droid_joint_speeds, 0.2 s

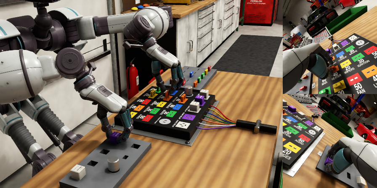R joints 126 65 -84 116 -116 69 -131, 760 -277 45, 3 0 -100, 99 11 3, 23, tips 21 37 153, 34 80 155, 9 80 154. L joints 133 38 -88 115 57 -89 84, 761 54 78, 6 1 -100, -99 -13 -6, 15, tips 21 -41 153, 34 -76 154, 9 -77 154. Torso joints 271. Base. Camera 1289 -915 525, -51 76 -39, 84 54 -4

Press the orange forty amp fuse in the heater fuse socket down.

[0.01, 0.00, 0.00, 0.00, 0.01, 0.01, 0.00, 0.93, 0.000, 0.000, 0.000, 0.000, 0.000, 0.000, 0.000, 0.000, 0.000, 0.12, -0.01, -0.01, -0.09, 0.11, 0.02, -0.07, 0.83, 0.000, -0.006, -0.001, 0.000, 0.000, 0.000, 0.000, 0.000, 0.000, -0.005, 0.000, 0.000, 0.00]
